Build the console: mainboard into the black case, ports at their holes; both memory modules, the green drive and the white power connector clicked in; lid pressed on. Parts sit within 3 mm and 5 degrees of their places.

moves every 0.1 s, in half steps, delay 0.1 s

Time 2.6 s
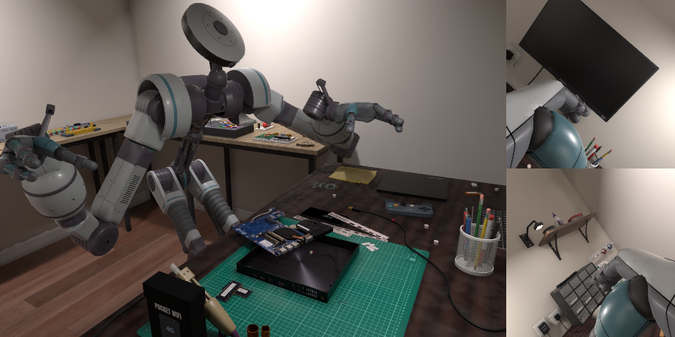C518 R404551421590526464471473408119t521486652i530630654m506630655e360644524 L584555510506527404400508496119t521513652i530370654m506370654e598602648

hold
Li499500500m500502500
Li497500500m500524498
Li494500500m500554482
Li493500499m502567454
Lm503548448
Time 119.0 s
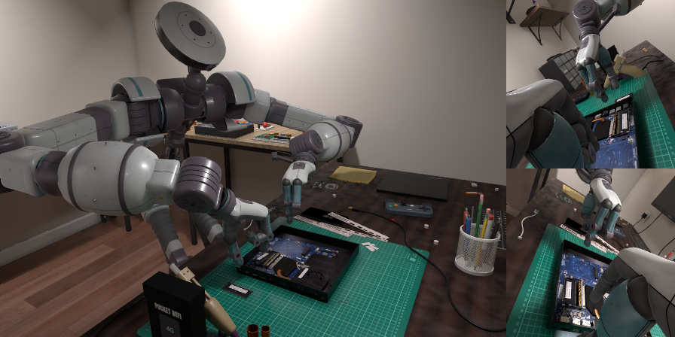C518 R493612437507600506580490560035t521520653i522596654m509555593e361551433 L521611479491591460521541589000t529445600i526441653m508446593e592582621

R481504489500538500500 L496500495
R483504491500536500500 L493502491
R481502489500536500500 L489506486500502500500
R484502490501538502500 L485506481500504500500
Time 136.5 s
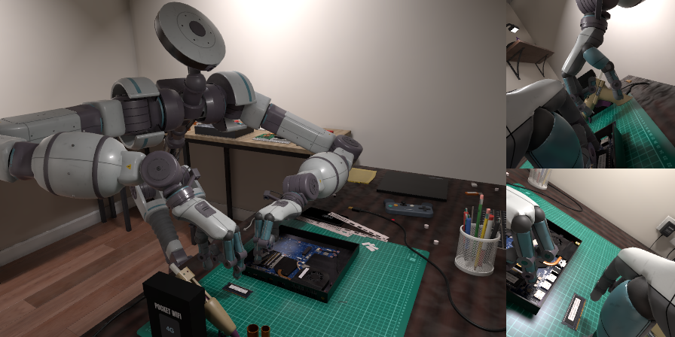C518 R478615427506600499584495446039t521517653i522598654m509555593e338546442 L499623448472580447537560571000t529446600i526440654m508446593e585598592

Li500502499
hold
Li500503499
hold
L501500502
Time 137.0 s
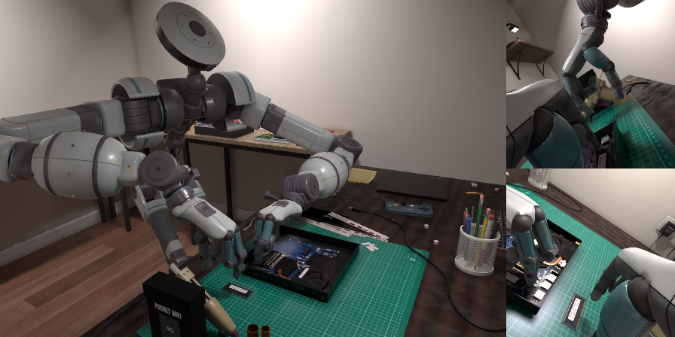C518 R478615427506600499584495446039t521517653i522598654m509555593e338546442 L499623448472580447537560571000t529445600i526440654m508446593e585597592

hold
Li500502499
L503502500
Li500503499
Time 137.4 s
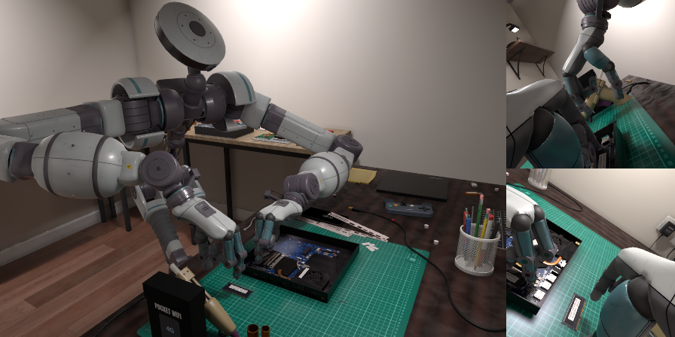C518 R478615427506600499584495446039t521517653i522598654m509555593e338546442 L500623448472580447537560571000t529445600i526440654m508446593e585597592

L504502502i500501500
hold
L501500502i500503499
hold
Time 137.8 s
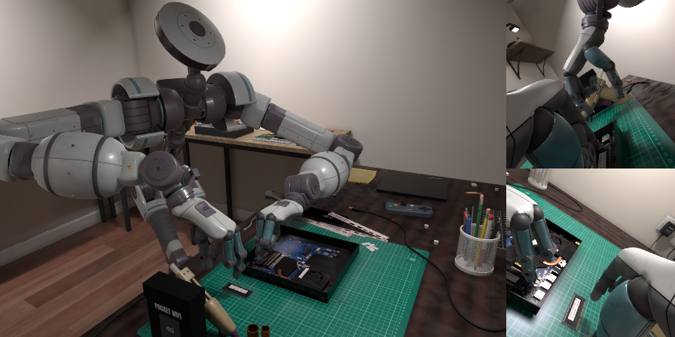C518 R478615427506600499584495446039t521517653i522598654m509555593e338546442 L500623449472580447537560571000t529445600i526439654m508446593e585597593

Li500504498
hold
Li500504499
L501496502i499500500
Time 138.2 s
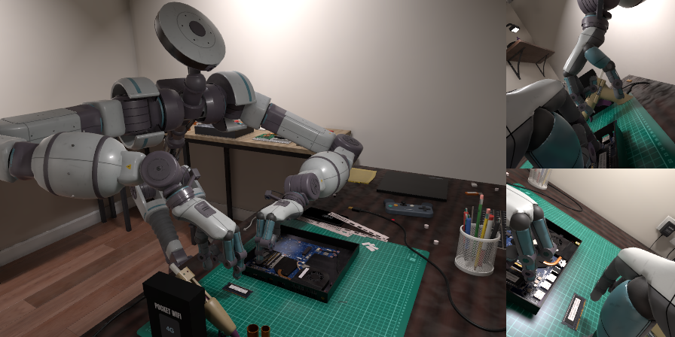C518 R478615427506600499584495446039t521517653i522598654m509555593e338546442 L500623449472580447537560571000t529445600i526441653m508446593e585597593

L501492504504500499500
L500492510509498495500i500502499
L501494514515496493500i500501500
L502498519517496492500
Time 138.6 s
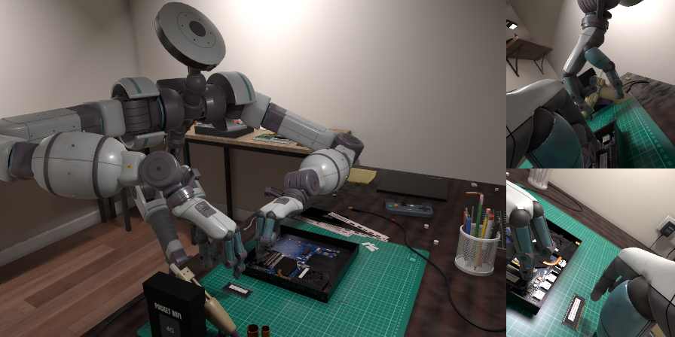C518 R478615427506600499584495446039t521517653i522598654m509555593e338546442 L500622450474583450538556574000t529445600i526442653m508446593e586595592

L504498517517496492500i500499500
L500500513512498493500
L501498504506498498500
Li500499501
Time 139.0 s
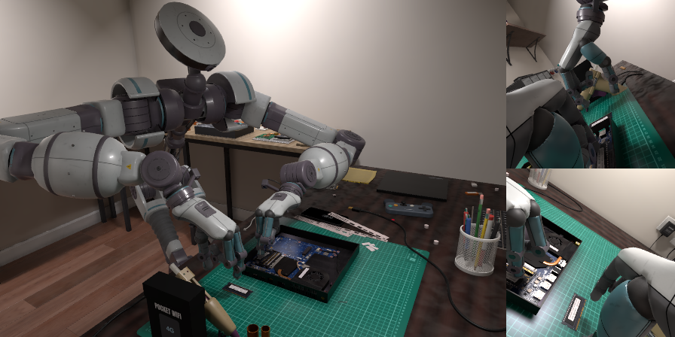C518 R478615427506600499584495446039t521517653i522598654m509555593e338546442 L501622453480588458539547579000t529446600i526441653m508446593e587592591

hold
L500500500i500499500
L500504500
L500510500i500501500
